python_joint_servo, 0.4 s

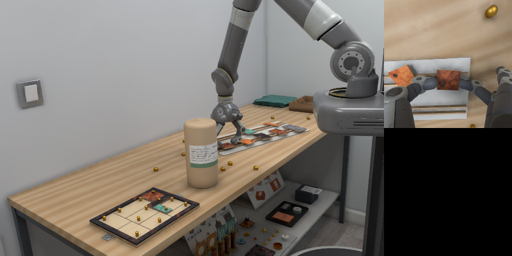R joints 13 38 -11 120 10 26 -84, 482 -177 24, 0 -1 -100, 76 65 0, 42, tips 0 -33 158, 30 112 167, 0 32 160, -30 117 163. Torso joints 715. Base. Camera 268 1203 510, 24 -93 -28, -97 -23 -5
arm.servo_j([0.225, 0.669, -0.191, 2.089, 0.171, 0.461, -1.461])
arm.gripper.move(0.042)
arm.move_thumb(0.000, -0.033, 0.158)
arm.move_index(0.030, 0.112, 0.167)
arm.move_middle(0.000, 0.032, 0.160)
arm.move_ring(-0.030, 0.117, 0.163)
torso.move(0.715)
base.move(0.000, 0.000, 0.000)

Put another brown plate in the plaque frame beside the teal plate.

arm.servo_j([0.178, 0.583, -0.244, 2.102, 0.135, 0.553, -1.472])
arm.gripper.move(0.027)
arm.move_thumb(0.000, -0.031, 0.157)
arm.move_index(0.030, 0.111, 0.167)
arm.move_middle(0.000, 0.028, 0.159)
arm.move_ring(-0.030, 0.110, 0.168)
